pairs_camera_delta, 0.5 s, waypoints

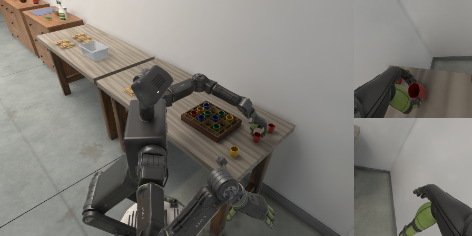R 222 311 771, 0 79 62, 100 -3 4, 96, tips 15 -12 123, 21 106 124, 4 106 125, -13 107 122, -28 104 102. L 468 97 1431, 0 79 62, -100 -2 3, 38, tips 15 -21 124, 23 -73 125, 6 -74 125, -10 -40 60, -21 -39 55. Base. Camera 1012, 0 -79 -62

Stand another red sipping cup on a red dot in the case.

R: position x=+0 y=+0 z=+0 | L: position x=-1 y=-35 z=-27 grip=-15 thumb thumb_x=+1 thumb_y=-5 thumb_z=-1 index index_x=-1 index_y=+3 index_z=-1 middle middle_x=+0 middle_y=+2 middle_z=-1 ring ring_x=-1 ring_y=-1 ring_z=-2 little little_x=+0 little_y=+0 little_z=-1 | base forward=+0 left=+0 turn_left=+0.0
